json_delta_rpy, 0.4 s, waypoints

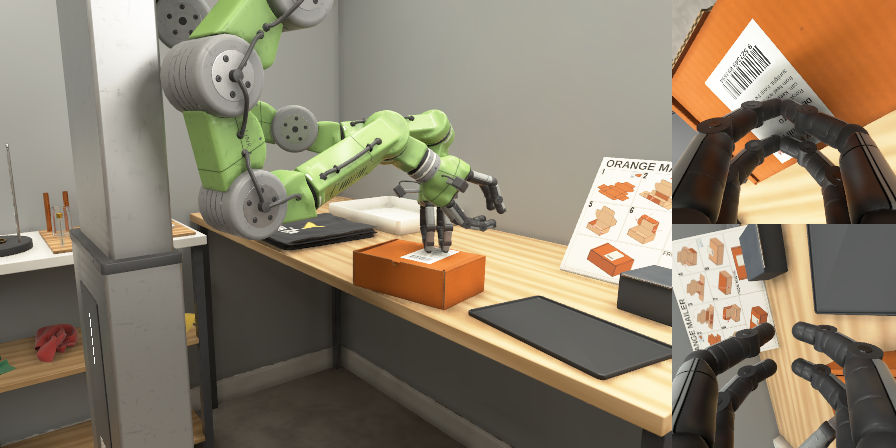R 492 -231 1015, 77 -27 -57, -54 19 -82, 14, tips 18 -15 146, 18 15 146, -18 14 146, -18 -15 146. L 519 -64 913, -11 -20 -97, 52 83 -23, 0, tips 19 3 144, 18 -7 146, -18 -8 146, -18 2 145. Base. Camera -310 -919 1211, 54 82 -21, 83 -55 -1

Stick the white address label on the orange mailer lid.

{"right": {"position": {"x": 0.1, "y": 0.4, "z": -0.5}, "rotation": {"roll": 0.2, "pitch": 0.4, "yaw": 0.0}, "grip": 0.10, "thumb": {"thumb_x": 0.0, "thumb_y": 0.6, "thumb_z": -0.1}, "index": {"index_x": 0.0, "index_y": -0.2, "index_z": 0.5}, "middle": {"middle_x": 0.0, "middle_y": 0.1, "middle_z": -0.2}, "ring": {"ring_x": 0.0, "ring_y": -0.2, "ring_z": 0.0}}, "left": {"position": {"x": -34.7, "y": -7.0, "z": -5.0}, "rotation": {"roll": 0.5, "pitch": 0.1, "yaw": -0.4}, "thumb": {"thumb_x": 0.0, "thumb_y": -12.4, "thumb_z": -6.4}, "index": {"index_x": 0.0, "index_y": 25.0, "index_z": -13.0}, "middle": {"middle_x": 0.0, "middle_y": 25.3, "middle_z": -13.3}, "ring": {"ring_x": 0.0, "ring_y": -20.6, "ring_z": -11.4}}, "base": {"forward": 0.0, "left": 0.3, "turn_left": 0.0}}
